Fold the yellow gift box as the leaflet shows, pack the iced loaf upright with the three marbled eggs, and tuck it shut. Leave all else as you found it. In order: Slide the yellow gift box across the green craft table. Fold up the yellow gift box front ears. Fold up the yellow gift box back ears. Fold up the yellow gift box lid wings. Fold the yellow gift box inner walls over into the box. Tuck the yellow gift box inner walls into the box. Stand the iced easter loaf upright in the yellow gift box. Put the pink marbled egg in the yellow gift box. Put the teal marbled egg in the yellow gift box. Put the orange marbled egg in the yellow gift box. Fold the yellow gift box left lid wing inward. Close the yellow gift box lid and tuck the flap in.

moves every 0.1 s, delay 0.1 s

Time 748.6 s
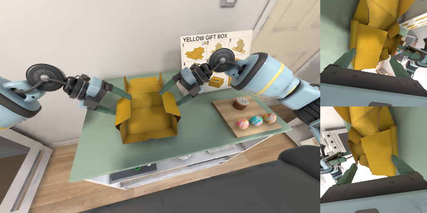C550 R511583327430570487569572512100e615557292 L460582318570570513569429513100e374555249 E488550

R532485501501500494482 L465480495493488506500
R526482494502500488500 L474478498489479507500
R518484486503500483473 L486483501485473508493e497475500
R510486482503500482500 L494486504484471508500e503474508
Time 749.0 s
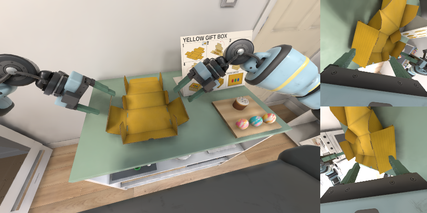C550 R523577326439579489577562514075e619550290 L448575317560578519569438538099e370546245 E488550

R505489482502500482480 L498488506484471508494e509476515
R501492481502499482500 L501491508484471508500
R498495480502499483480 L502495511484471509491
R494499479503500484500 L505499515484471510500
